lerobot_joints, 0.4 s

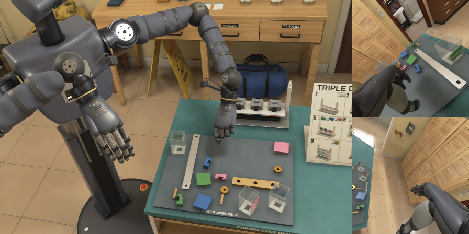R joints 112 30 -79 112 -101 98 -100, 483 -59 445, 0 0 -100, 100 0 0, 96, tips 15 -12 123, 21 106 124, 4 106 125, -13 107 122, -28 104 102. L joints 41 83 -67 104 111 -42 -59, 421 367 89, -1 1 -100, -50 87 2, 32, tips 15 -15 124, 15 -79 126, 6 -44 74, -10 -40 66, -21 -39 59. Torso joints 834. Base. Camera 1115 -275 1123, -60 39 -70, 63 77 -12
{"right_j1.pos": 111.7, "right_j2.pos": 30.1, "right_j3.pos": -79.3, "right_j4.pos": 112.0, "right_j5.pos": -101.2, "right_j6.pos": 97.6, "right_j7.pos": -100.1, "right_grip.pos": 100, "right_thumb_x.pos": 14.9, "right_thumb_y.pos": -12.0, "right_thumb_z.pos": 123.1, "right_index_x.pos": 21.1, "right_index_y.pos": 105.6, "right_index_z.pos": 124.2, "right_middle_x.pos": 3.9, "right_middle_y.pos": 106.3, "right_middle_z.pos": 125.3, "right_ring_x.pos": -12.5, "right_ring_y.pos": 106.7, "right_ring_z.pos": 121.6, "right_little_x.pos": -28.2, "right_little_y.pos": 104.4, "right_little_z.pos": 102.2, "left_j1.pos": 41.0, "left_j2.pos": 82.8, "left_j3.pos": -67.2, "left_j4.pos": 103.5, "left_j5.pos": 111.1, "left_j6.pos": -41.5, "left_j7.pos": -58.6, "left_grip.pos": 33, "left_thumb_x.pos": 15.1, "left_thumb_y.pos": -14.5, "left_thumb_z.pos": 124.3, "left_index_x.pos": 14.9, "left_index_y.pos": -79.0, "left_index_z.pos": 125.6, "left_middle_x.pos": 6.1, "left_middle_y.pos": -43.7, "left_middle_z.pos": 73.8, "left_ring_x.pos": -9.7, "left_ring_y.pos": -40.0, "left_ring_z.pos": 66.2, "left_little_x.pos": -21.1, "left_little_y.pos": -39.3, "left_little_z.pos": 59.3, "t1.pos": 833.7, "forward.pos": 0.0, "left.pos": 0.0, "turn_left.pos": 0.0}

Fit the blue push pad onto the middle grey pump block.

{"right_j1.pos": 111.7, "right_j2.pos": 30.1, "right_j3.pos": -79.3, "right_j4.pos": 112.1, "right_j5.pos": -101.2, "right_j6.pos": 97.6, "right_j7.pos": -99.9, "right_grip.pos": 100, "right_thumb_x.pos": 14.9, "right_thumb_y.pos": -12.0, "right_thumb_z.pos": 123.1, "right_index_x.pos": 21.1, "right_index_y.pos": 105.6, "right_index_z.pos": 124.3, "right_middle_x.pos": 3.9, "right_middle_y.pos": 106.3, "right_middle_z.pos": 125.3, "right_ring_x.pos": -12.6, "right_ring_y.pos": 106.7, "right_ring_z.pos": 121.6, "right_little_x.pos": -28.2, "right_little_y.pos": 104.3, "right_little_z.pos": 102.2, "left_j1.pos": 47.0, "left_j2.pos": 71.8, "left_j3.pos": -73.2, "left_j4.pos": 104.7, "left_j5.pos": 100.3, "left_j6.pos": -41.3, "left_j7.pos": -50.0, "left_grip.pos": 34, "left_thumb_x.pos": 15.2, "left_thumb_y.pos": -14.1, "left_thumb_z.pos": 124.4, "left_index_x.pos": 15.0, "left_index_y.pos": -79.2, "left_index_z.pos": 125.6, "left_middle_x.pos": 6.1, "left_middle_y.pos": -43.7, "left_middle_z.pos": 73.8, "left_ring_x.pos": -9.7, "left_ring_y.pos": -40.1, "left_ring_z.pos": 65.6, "left_little_x.pos": -20.8, "left_little_y.pos": -39.3, "left_little_z.pos": 59.3, "t1.pos": 834.2, "forward.pos": 0.0, "left.pos": 0.0, "turn_left.pos": 0.0}
